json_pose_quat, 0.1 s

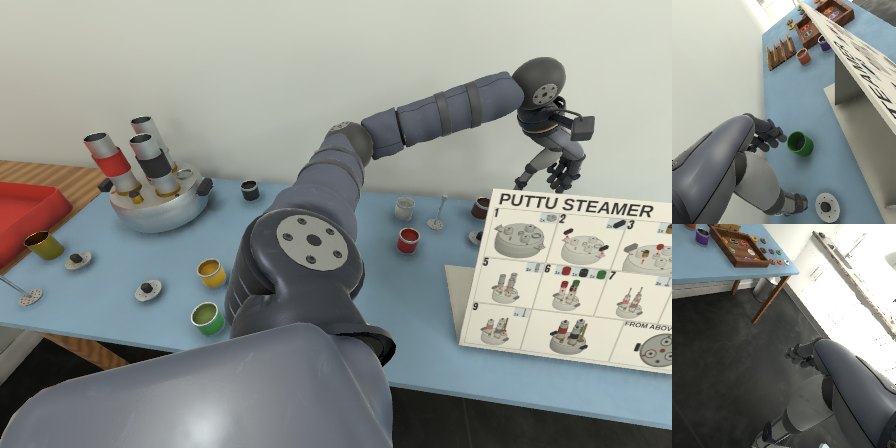R 451 -401 265, 0 0 -100, 100 0 0, 96, tips 15 -12 123, 21 106 124, 4 106 125, -13 107 122, -28 104 102. L 588 402 195, -1 -1 -100, -98 18 0, 73, tips 15 -2 125, 21 -91 126, 4 -91 125, -12 -92 122, -27 -93 108. Base. Head 75 45. Camera 71 78 538, 18 68 -71, 97 -26 0
{"right": {"position": [0.451, -0.401, 0.265], "rotation": [0.000, 0.707, 0.707, 0.000], "gripper": 0.096, "thumb": [0.015, -0.012, 0.123], "index": [0.021, 0.106, 0.124], "middle": [0.004, 0.106, 0.125], "ring": [-0.013, 0.107, 0.122], "little": [-0.028, 0.104, 0.102]}, "left": {"position": [0.588, 0.402, 0.195], "rotation": [0.005, 0.641, -0.767, 0.001], "gripper": 0.073, "thumb": [0.015, -0.002, 0.125], "index": [0.021, -0.091, 0.126], "middle": [0.004, -0.091, 0.125], "ring": [-0.012, -0.092, 0.122], "little": [-0.027, -0.093, 0.108]}, "base": [0.000, 0.000, 0.000], "head": [1.309, 0.787]}

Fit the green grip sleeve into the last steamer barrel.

{"left": {"position": [0.632, 0.403, 0.161], "rotation": [-0.001, 0.621, -0.784, 0.001], "gripper": 0.074, "little": [-0.028, -0.093, 0.108]}, "base": [0.000, 0.000, -0.001], "head": [1.307, 0.787]}
